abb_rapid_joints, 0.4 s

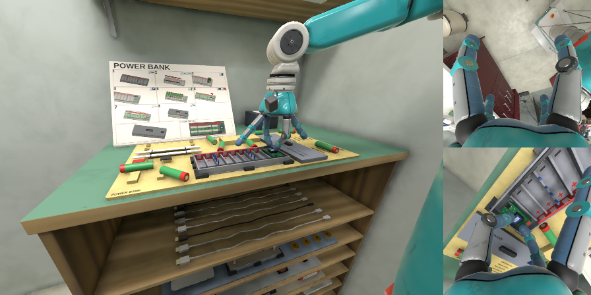R joints 69 101 -75 129 94 -72 68, 340 -406 43, 0 0 -100, 91 -41 0, 15, tips 0 -14 123, 97 0 108, 0 14 123, -96 0 108. L joints 141 72 -94 83 -49 115 -45, 386 290 431, 0 0 -100, 0 -100 0, 126, tips 0 73 123, 73 0 123, 0 -73 123, -73 0 123. Torso joints 343. Base. Head -41 21. Camera 148 -61 173, 70 -62 -35, -66 -75 0
T_ROB_R: MoveAbsJ [69.0,100.8,-74.7,128.9,94.2,-71.9,68.0], vmax, fine, tool0;
T_ROB_R: g_MoveTo 14.8;
T_ROB_R: Set_thumb [0.0,-14.1,123.2];
T_ROB_R: Set_index [96.7,0.0,108.1];
T_ROB_R: Set_middle [0.0,14.1,123.1];
T_ROB_R: Set_ring [-96.4,0.0,108.4];
T_ROB_L: MoveAbsJ [141.1,72.1,-93.9,83.4,-48.6,115.4,-44.6], vmax, fine, tool0;
T_ROB_L: g_MoveTo 126.1;
T_ROB_L: Set_thumb [0.0,72.7,123.1];
T_ROB_L: Set_index [72.8,0.0,123.1];
T_ROB_L: Set_middle [0.0,-72.8,123.1];
T_ROB_L: Set_ring [-72.8,0.0,123.1];
Set_torso [343.5];
Set_base [0.0,0.0,0.0];
Set_head [-41.3,20.6];

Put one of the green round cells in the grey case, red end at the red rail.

T_ROB_R: MoveAbsJ [75.5,92.6,-76.3,119.1,96.5,-76.8,65.4], vmax, fine, tool0;
T_ROB_R: g_MoveTo 57.1;
T_ROB_R: Set_thumb [0.0,-38.5,123.3];
T_ROB_R: Set_index [95.8,0.0,108.6];
T_ROB_R: Set_middle [0.0,38.5,123.1];
T_ROB_R: Set_ring [-95.7,0.0,109.1];
T_ROB_L: MoveAbsJ [140.9,72.3,-93.9,83.7,-48.6,115.2,-44.6], vmax, fine, tool0;
Set_torso [344.8];
Set_head [-41.4,20.6];
